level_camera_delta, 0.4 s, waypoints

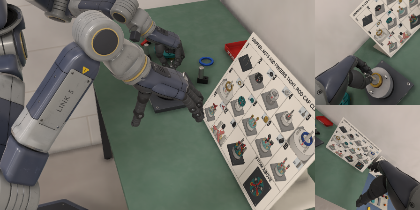R 4 538 619, 0 100 0, 96 0 28, 96, tips 15 -12 123, 21 106 124, 4 106 125, -13 107 122, -28 104 102. L 27 753 1105, 11 99 0, -99 11 -2, 4, tips 16 -37 124, 24 -55 125, 6 -58 126, -10 -41 57, -22 -41 52. Base. Camera 865, -1 64 77, 100 2 0

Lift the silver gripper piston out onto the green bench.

R500500500t500500500 L488456527500510500496t501486495i499505498m500509496r499498499l500499498 B500500500
